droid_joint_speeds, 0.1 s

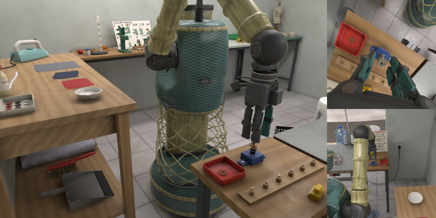R joints 144 -8 12 91 -1 -53 161, 790 -34 97, 0 0 -100, -55 83 0, 40. Torso joints 405. Base. Camera 1363 -382 420, -92 13 -38, 15 99 -1

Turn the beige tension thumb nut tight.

[-0.12, 0.42, 0.45, 0.00, -0.79, -0.06, -1.60, 0.64, 0.000, 0.000, 0.000, 0.00]
